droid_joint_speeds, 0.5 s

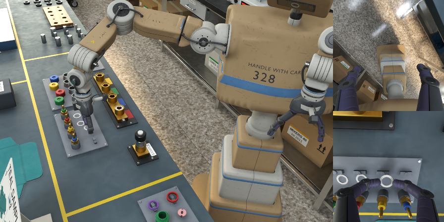R joints 9 103 -36 81 -63 16 46, 210 -675 30, 1 0 -100, 83 56 1, 24, tips 0 -24 131, 0 16 131. L joints 121 -2 -89 106 -81 28 -70, 282 31 192, 0 0 -100, 0 -100 0, 126, tips 0 75 146, 0 -74 147. Torso joints 504. Base. Camera 1032 -276 828, -77 -10 -63, -15 99 4

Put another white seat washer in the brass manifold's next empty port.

[0.64, 0.69, -1.23, 0.74, 0.67, 0.11, 0.13, 0.93, 0.000, 0.000, 0.000, 0.000, 0.000, 0.000, 0.00, 0.00, 0.00, 0.00, 0.00, 0.00, 0.00, 0.00, 0.000, 0.000, 0.000, 0.000, 0.000, 0.000, 0.000, 0.000, 0.000, 0.000]
